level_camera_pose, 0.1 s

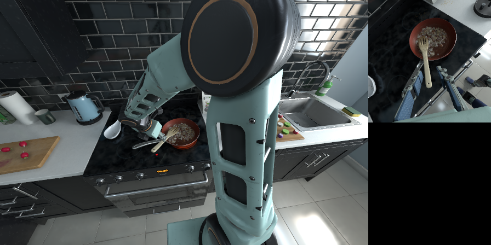R -130 496 442, 12 89 44, 93 6 -37, 45. Base. Camera 671, 0 67 74, 100 0 0
R467624361512589544593506463045 B500500500

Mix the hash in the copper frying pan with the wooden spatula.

R460629356514587548590509458045
